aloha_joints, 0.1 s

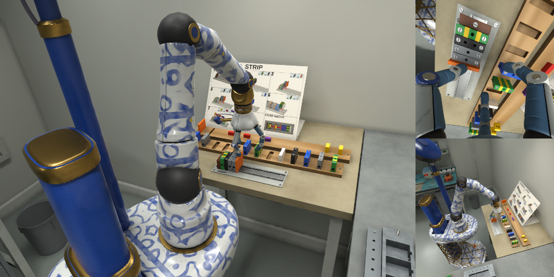R joints -41 19 -27 118 12 44 -3, 436 120 75, 3 1 -100, 98 17 3, 75, tips 0 -44 145, 40 23 147, -39 23 147. Torso joints 480. Base. Camera -259 -495 675, 56 65 -51, 72 -68 -9
[-0.718, 0.337, -0.470, 2.059, 0.214, 0.763, -0.051, 0.52, 0.000, -0.044, 0.145, 0.040, 0.023, 0.147, -0.039, 0.023, 0.147, 0.480, 0.000, 0.000, 0.000]

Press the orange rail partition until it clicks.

[-0.721, 0.341, -0.465, 2.097, 0.225, 0.683, -0.054, 0.54, 0.000, -0.046, 0.148, 0.040, 0.023, 0.147, -0.039, 0.023, 0.147, 0.479, 0.000, 0.000, 0.000]
